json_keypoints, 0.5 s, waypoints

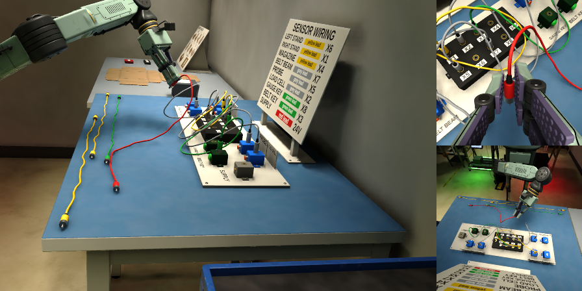R 847 31 169, 47 -42 -77, -66 -75 0, 12. Base. Camera 715 -1257 397, 21 92 -32, 98 -19 9
{"arm": {"points": [789.9, 81.2, 262.2, 857.4, 42.6, 169.4, 836.4, 19.0, 169.3]}, "base": [0.0, 0.0, 0.000]}

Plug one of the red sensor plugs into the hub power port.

{"arm": {"points": [830.0, -38.1, 229.0, 932.0, -63.9, 170.4, 925.2, -82.7, 170.3]}, "base": [0.2, -0.2, 0.000]}
